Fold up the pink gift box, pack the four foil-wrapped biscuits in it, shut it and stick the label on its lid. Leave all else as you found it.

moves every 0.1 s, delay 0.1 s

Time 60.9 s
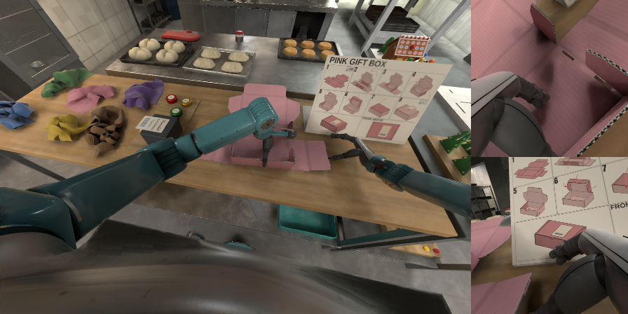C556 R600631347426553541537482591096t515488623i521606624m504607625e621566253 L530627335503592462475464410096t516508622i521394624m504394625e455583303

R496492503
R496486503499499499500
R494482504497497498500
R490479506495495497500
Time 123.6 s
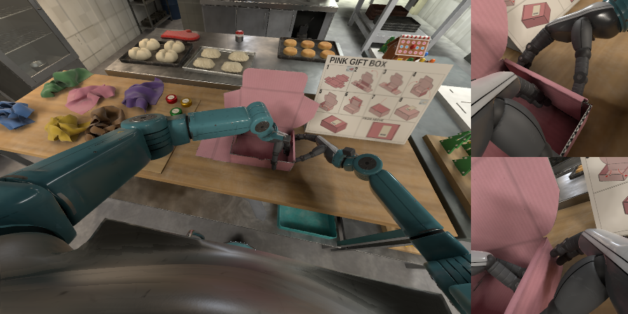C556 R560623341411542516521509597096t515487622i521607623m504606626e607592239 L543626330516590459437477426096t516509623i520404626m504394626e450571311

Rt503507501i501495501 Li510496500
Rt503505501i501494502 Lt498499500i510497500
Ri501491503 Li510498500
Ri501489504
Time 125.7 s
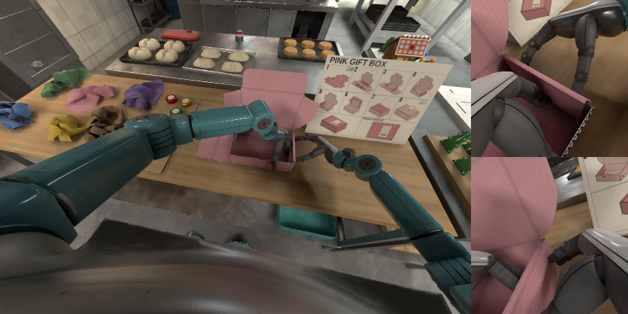C556 R560624341411543517522508597096t514490623i520597626m504606626e607592238 L543626329513587452440469426095t515508622i522403626m504394626e452571311

Ri503491502 L501509496i506495499
Rt507502501i503490503 L501511496499502500500i506496499m499500500
R497495493i503491502 L501512496t498499500i505496499
R507487479500498500500i503493501 Li504496499m498499500
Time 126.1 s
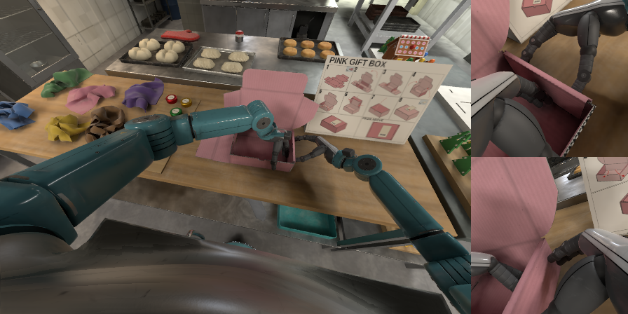C556 R560624341411543517522508597096t514490622i520597627m504606626e607593239 L543627330515586452441469426095t516509622i523404626m505394625e452572311

R513482475501495497500i502497500 Li503496500
R513484485502490493500t498498500i501508498 Li503497500m497499501
R509488496503486490500t495496500i499516496 Li502498500m497499501
R506490502504485489500i499517496 Lm496499502
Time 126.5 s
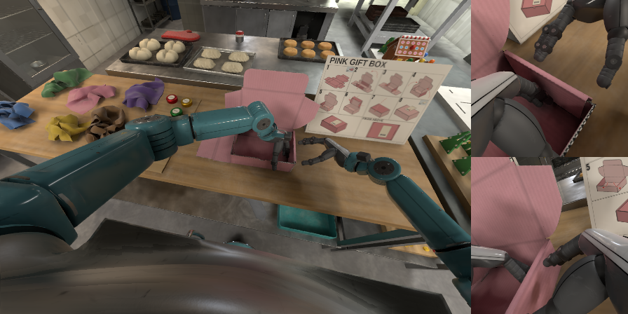C556 R564618333412547511515506599091t520492623i523588629m504606626e613588233 L543627329515586452440469426096t516509622i523404626m506394624e453572311

R505492503504485489500t497498500 Li501498499
R504493504504485489500i499508498 Lm496499501
R504494505504485489500 Lt497498501i500498500m496498501
R503494505503485489500 Lm496498501
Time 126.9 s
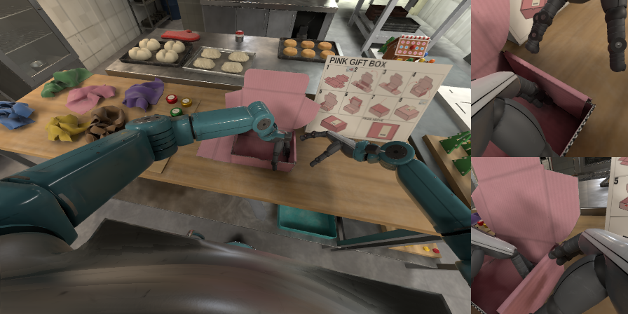C556 R566615333421561496494499600096t515488623i522604625m504606626e614585240 L544627329515587452440470426095t516509622i523404626m505394625e453572311

R503494505504486489500 Lt497497501i500499500
R503495505504486489500
R503495505504485489500
R503495505504485489500 Li500499500
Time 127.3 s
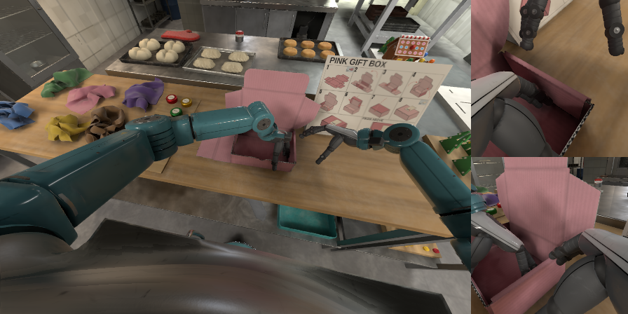C556 R568613334434573484472496596096t515488623i521604625m504606626e614581248 L544627329515586452439470427096t515509623i522404626m504394625e453572311

R503495505503486489500 Lm497498501
R503495505503486489500
R502495505504485489500 Li500499500
R502495505504485488500
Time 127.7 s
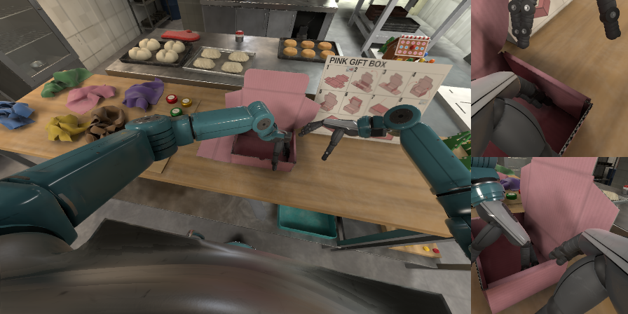C556 R569611335451584476452497588096t515488623i521604625m504606626e612577256 L544627329515586452439470427095t515509623i521404627m504394625e453572311

R502495504504485489500 Li500499500
R503496504504486489500 Li500498499
R502496504504486489500 Lt499499500i500497499
R502495504504485489500 Li500497499
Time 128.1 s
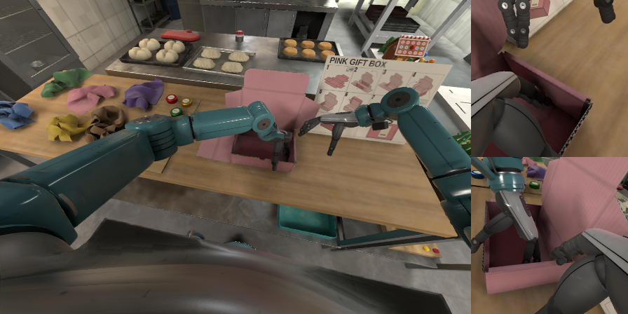C556 R571609336471592472434502575096t515488623i521604625m504606626e610572263 L544627329515586452439470427095t515508623i521404627m504394625e453572311

R503495504504485489500
R502496504504486489500 Lm498497500
R502497504504486489500
R502496504504485489500
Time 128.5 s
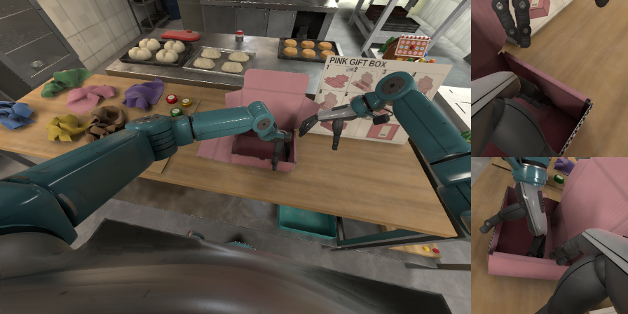C556 R572607338493596474420510560096t515488623i521604625m504606626e608568269 L544627329515586452439470427095t515509623i521403626m504394625e453572311

R501496504504485489500 Li500499500
R501497504503486488500
R501498504503486488500 Li501500500
R500498505504485489500
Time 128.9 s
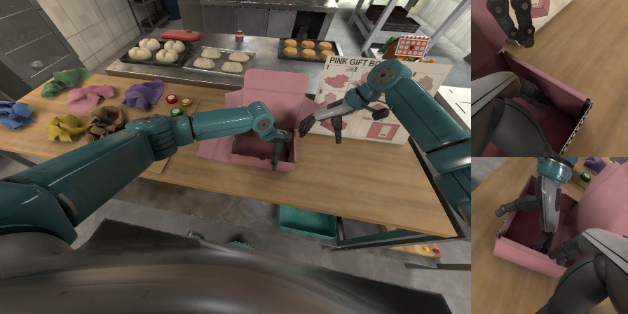C556 R573605339514597480412521542096t515488623i521604625m504606626e605564274 L544627329515586452439470427096t515509623i520403626m504394625e453572311

R495503509504487491500 Lt499499500
R486510516503489492500 Lm498497501
R485511516502493494500 Li500501500
R492506509
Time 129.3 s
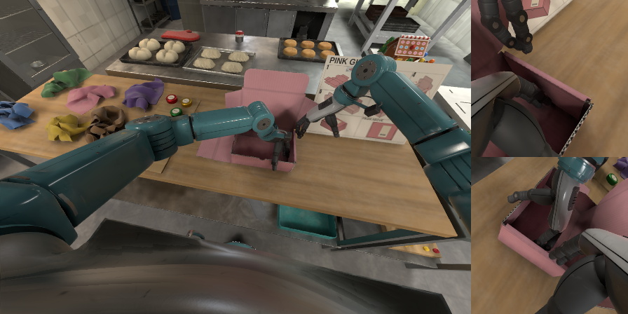C556 R571606343531595490409533526096t515488623i521604625m504606626e600562279 L544627329515586452439470427096t515509623i521403626m504394625e453572311

hold
Li500494499m498496500
Li501491498
Li501491498
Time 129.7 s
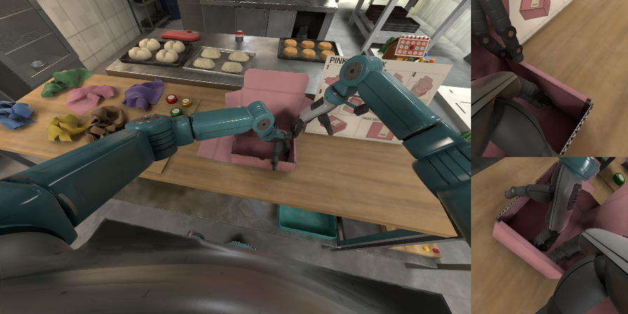C556 R569607345534594491409535524096t515488623i521604625m504606626e598562280 L544627329515587452439470427096t516509623i520403626m504394625e452572311

Li501493498
R501500500 Li501492498
Li502492497
hold
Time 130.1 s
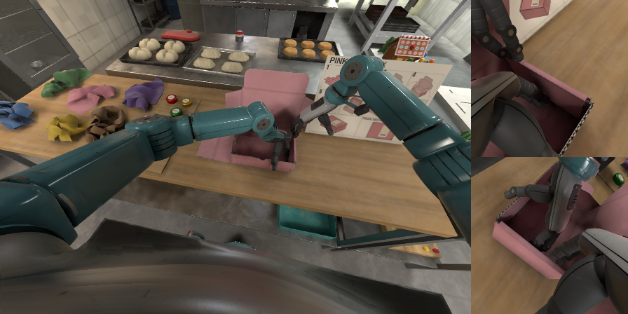C556 R569607345533594491409535525096t515488623i521604625m504606626e598562280 L544627329515586452439470427096t516509623i520397625m505393625e453572311

Li503493497
R501501501
Li503496499
Li503498500m497497501
R502501500 Li503500501
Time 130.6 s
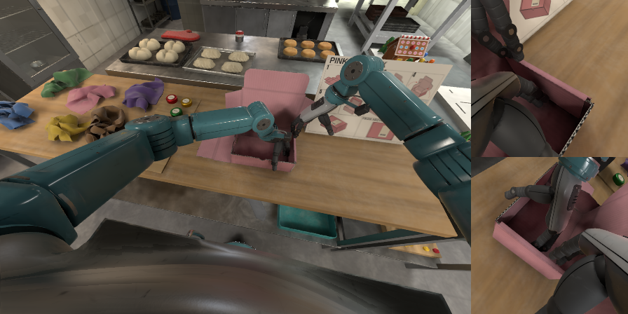C556 R569607345533594491409535525096t515488623i521604625m504606626e598562280 L544627329515586452439470426096t516509623i520396624m505393625e453572311

R504501498 Li504501501m496496501
R504501497 L499511497t498498500i504500500
hold
Li504500500
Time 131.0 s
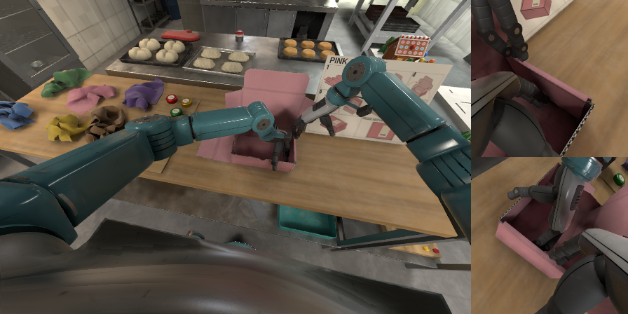C556 R570607344533594491409535525096t515488623i521604625m504606626e599562279 L544627329515587452439470426096t516509623i520398625m505394626e452572311

Li504502500
Lt497499500i504503501m495495500
Li504504501
Li503505502
Li503505501m495495499
Li502504501
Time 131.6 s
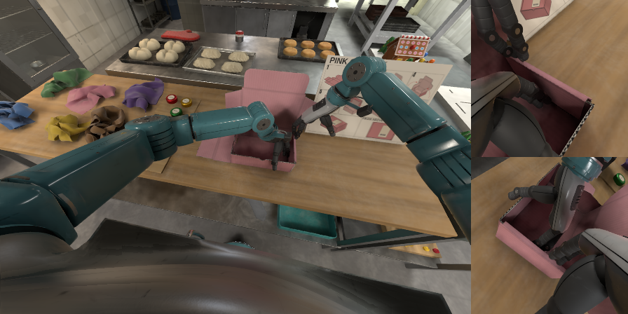C556 R570607344533594491409535525096t515488623i521604625m504606626e599562279 L544627329515587452439470426095t515508623i522402626m504394626e452572311

Li502502500
Li501501501m496495500
Lt499499500
R501501501
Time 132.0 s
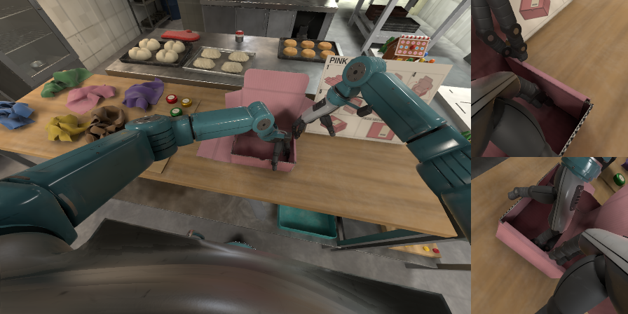C556 R570607344533594491409535525096t515488623i521604625m504606626e599562279 L544627329515586452439470427094t515508623i522406627m503394625e453572311

Li500496498
Li500495498m497495500
Li500494498
hold
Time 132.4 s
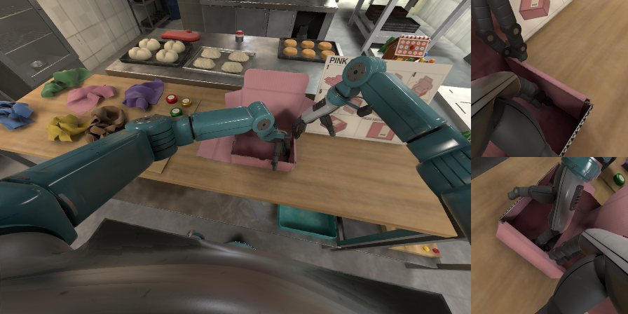C556 R570607344533594491409535525096t515488623i521604625m504606626e599562279 L544627329515586452439470427094t515508622i522405626m503394625e453572311

Li500496499
Lm498495501
Li500498500
Lt499499500i500499500
hold
Li500501500m498495500
hold
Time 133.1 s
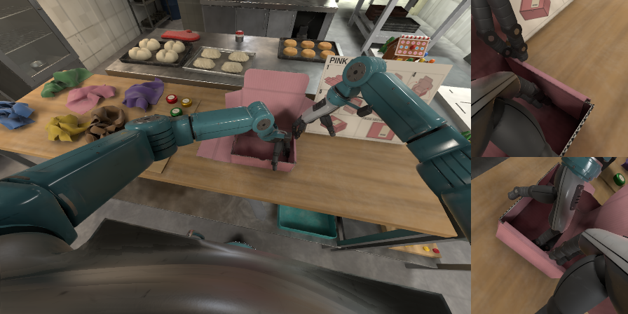C556 R570607344533594491409535525096t515488623i521604625m504606626e599562279 L544627329515587452439470426095t516508622i521403626m503394626e452572311

hold
Lt499499501i501501501
Lm499494500
Li501502501
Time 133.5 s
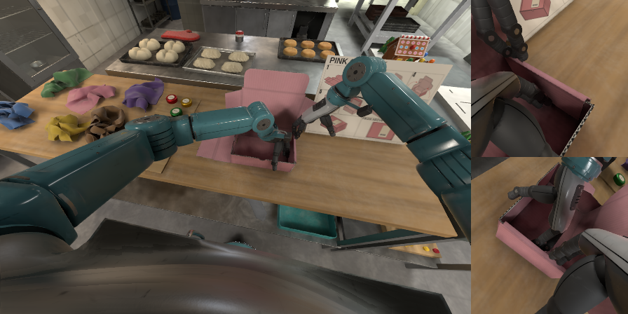C556 R570607344533594491409535525096t515488623i521604625m504606626e599562279 L544627329515587452439470426096t516509622i521404626m504394626e452572311

hold
Li500500499
Lt499498500i500492498
Li500489498
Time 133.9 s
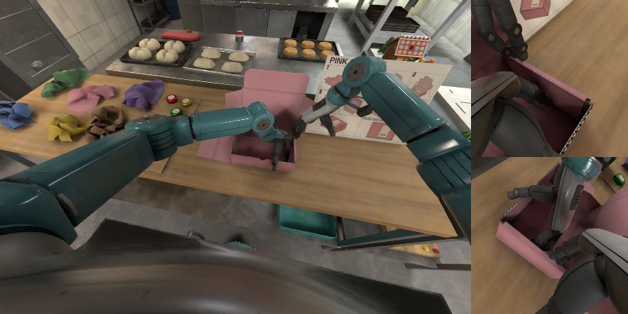C556 R570607344533594491409535525096t515488623i521604625m504606626e599562279 L544627329515587452439470426095t516509623i521405627m504393625e452572311

Li500491498m498494499
Li501493498
Lt498499500i501493498
Li502492497m498495500
hold
Li503492497
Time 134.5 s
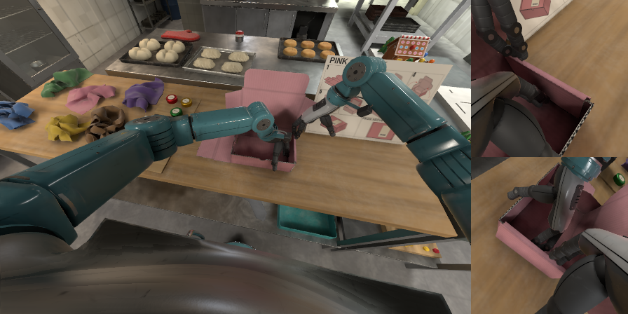C556 R570607344533594491409535525096t515488623i521604625m504606626e599562279 L544627329515587452439470426096t516508623i520397625m505393625e452572311

Lt498499500i503492497m497496500
Li503491497
Lm497496501
Li504491497
Li504491497m496496501
hold
Li505491496
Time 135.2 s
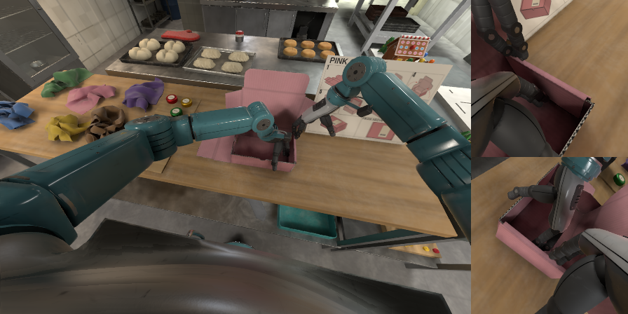C556 R570607344533594491409535525096t515488623i521604625m504606626e599562279 L544627329515587452439470426096t516508623i520396625m505393625e452572311

Lt497499500m496496500
Li505490496
R501505501 Li506492497m495497500
R502509501 Li506493498
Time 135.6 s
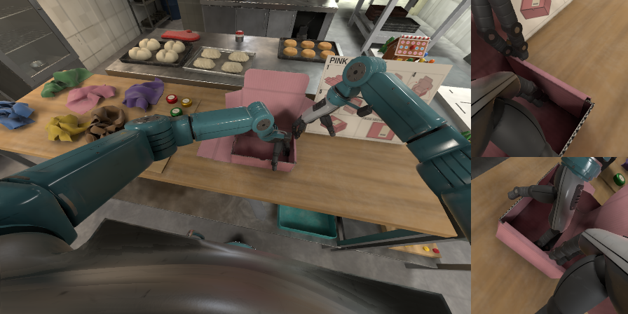C556 R570607344533594491409535525096t515488623i521604625m504606626e599562279 L544627329515587452440470426096t516508623i520395624m505393625e452572311

R502510501 Lt498499500
R501509502 Li506494498
R501508502
R502509501m500502500 Li507495498m494498501
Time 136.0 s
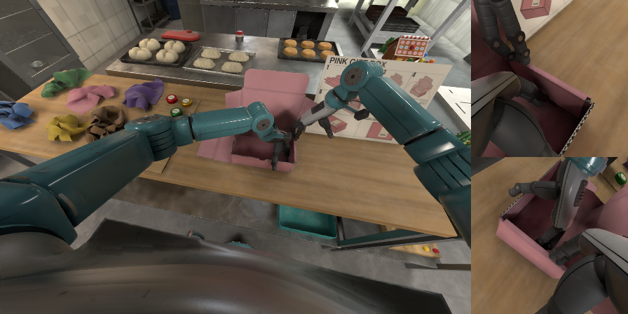C556 R570610344533594492409534525096t515488623i521604625m504604625e599563279 L544627329515587452440470426096t515508623i520395624m505393625e452572311

Li507498499
R503509500m499504500 Li507500500
Rm499505500 Li507502502
R503508500m499506500 Li507504502
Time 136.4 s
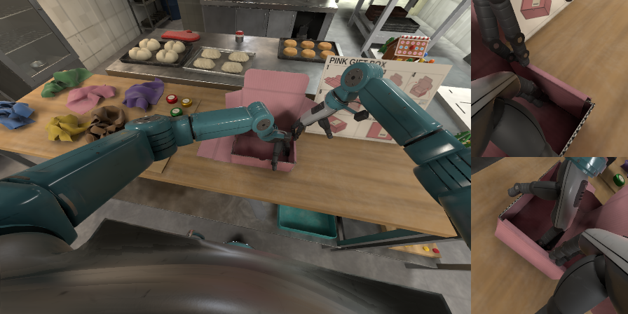C556 R570610344532595493409532525096t515488623i521604625m505603625e599564279 L544627329515587452440470426096t515508622i520396624m505393625e453572311

Rm499507500 Lm493497500
Li507502500
R502511500m498508500e500499501 Lm493497500
R502514500 Li505494497
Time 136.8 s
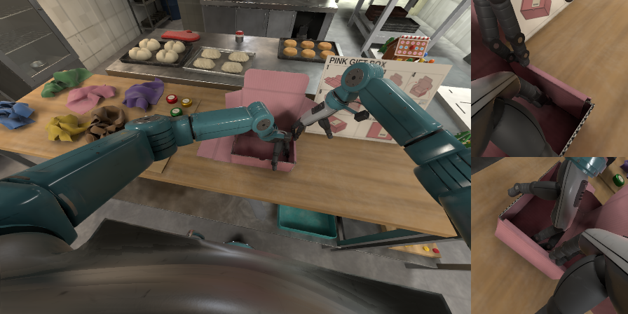C556 R570610344531595493409532525096t515488623i521604625m505603625e599564279 L544627329515587453439470426096t515508622i522403627m505394625e452572311

R503516500m498510499 Lt499499500i505492497
R503518500 Li505491496
R504519500m498512499 Li505490496
R504519500i500503499m497514500 Li505488496m493499501
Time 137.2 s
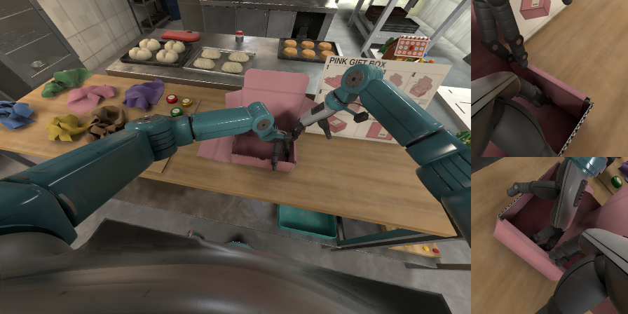C556 R570611345530595494408530525096t515488623i521604625m505601624e600563279 L544627329515587453439470426096t515508622i522402627m504393625e453572312

Rm497515500 Li505487495
Rm497517500 Li505486495
R505512499m497518500 Lt500503501i505486494
R504506499m496519499 Lt501504501i505485494m493501501
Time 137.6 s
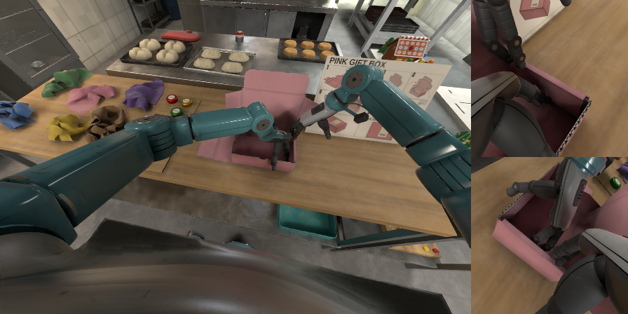C556 R570611345529596494408530525096t515488623i521606624m505601625e600564279 L544627329515587453439471426096t515508623i521400626m504392625e453572312

R503506500m496518498 Lt501504500i506484493
Ri500499500m497517497 Li506483493m493502501
Li506482492
hold
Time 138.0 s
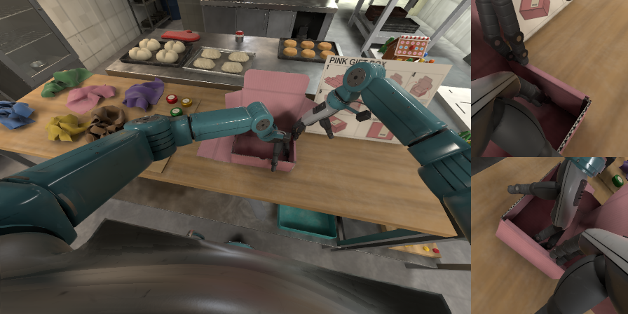C556 R571610344531595493409532525096t515488623i521605624m504606626e601563279 L543627329515587453439471427096t516513623i521399626m504392625e452572312

Lt500499500i506481491m493503501
Rm498515496
Li507480491m493504501
hold
Li508480491
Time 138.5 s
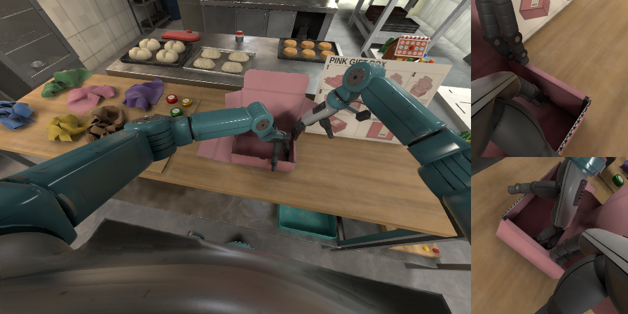C556 R571610344531595493409532525096t515488623i521605624m504606626e600563279 L543627329515587452439471427096t516512623i520397625m504392625e452572312

Rm498515496 Lm493505502
Li508481490
Li509481490m493506502
Rm498515496 Li509484492
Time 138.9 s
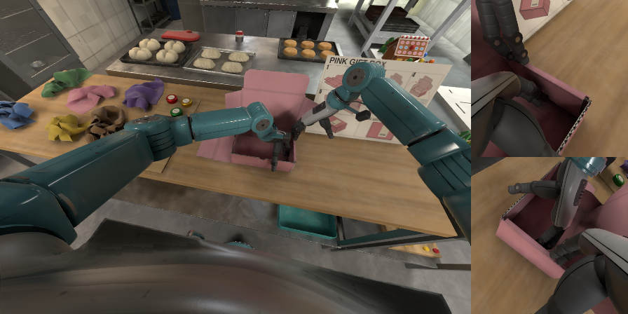C556 R571610344532595493409532525096t515488623i521605624m504607626e600563279 L543627329515587452439471427096t516512623i520395623m504392625e452572312

Li509487495
Li509490497m492506502
Lt499500500i509493499
Li509496500m492506502
Li508498500
Li508499500m493505502
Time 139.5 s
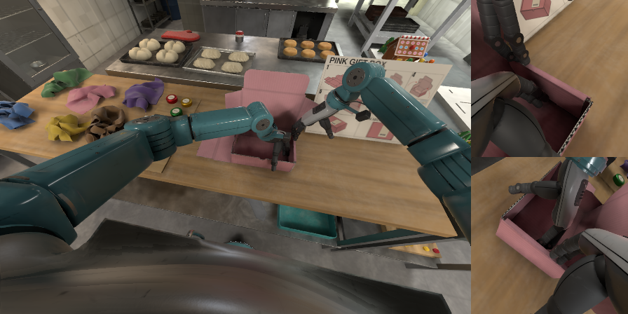C556 R571610344532595493409532525096t515488623i521605624m504607625e600563278 L543627330516587453439471426096t515513622i520396624m504394625e452572311

Li508500501
Li508502501
Lt500498500i508500500m493503501
Rm498514497 Lt500497500
Lt500497500i508500500m493501500
